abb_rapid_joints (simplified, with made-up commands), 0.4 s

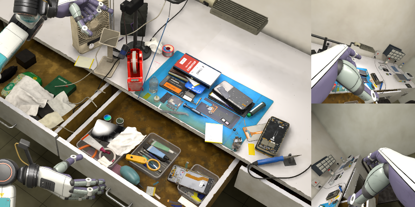R joints 69 33 -50 143 10 -96 132, 509 -21 334, 64 71 -29, 76 -64 13, 93, tips 15 -10 122, 21 103 119, 4 105 123, -13 105 119, -28 101 98. L joints 37 79 31 134 61 -99 118, 417 407 475, 87 -29 -39, -33 -94 -3, 65, tips 15 10 122, 16 -103 119, 7 -37 87, -9 -31 79, -18 -32 71. Torso joints 298. Camera 788 -726 1521, -10 63 -77, 98 21 5
T_ROB_R: MoveAbsJ [69.5,32.7,-50.4,142.8,9.9,-96.5,131.7], v10, fine, tool0;
T_ROB_R: g_MoveTo 93.1;
T_ROB_R: Set_thumb [14.8,-9.7,122.0];
T_ROB_R: Set_index [21.3,103.4,119.1];
T_ROB_R: Set_middle [3.9,105.1,122.9];
T_ROB_R: Set_ring [-12.6,105.4,119.5];
T_ROB_R: Set_little [-28.4,101.5,98.4];
T_ROB_L: MoveAbsJ [36.7,79.4,31.4,133.8,60.8,-98.9,117.8], v10, fine, tool0;
T_ROB_L: g_MoveTo 65.0;
T_ROB_L: Set_thumb [14.9,10.0,122.0];
T_ROB_L: Set_index [15.7,-103.3,118.6];
T_ROB_L: Set_middle [6.5,-36.7,87.1];
T_ROB_L: Set_ring [-8.7,-31.3,78.6];
T_ROB_L: Set_little [-18.4,-32.3,70.9];
Set_torso [297.6];

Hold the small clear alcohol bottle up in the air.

T_ROB_R: MoveAbsJ [69.5,32.5,-50.5,142.5,9.9,-96.2,131.6], v10, fine, tool0;
T_ROB_L: MoveAbsJ [37.1,76.3,26.8,135.9,53.7,-102.1,119.5], v80, fine, tool0;
T_ROB_L: g_MoveTo 53.6;
T_ROB_L: Set_thumb [15.0,0.5,122.0];
T_ROB_L: Set_index [15.7,-94.9,120.7];
T_ROB_L: Set_middle [6.6,-36.7,86.9];
T_ROB_L: Set_ring [-8.8,-31.1,78.1];
T_ROB_L: Set_little [-18.2,-32.5,71.8];
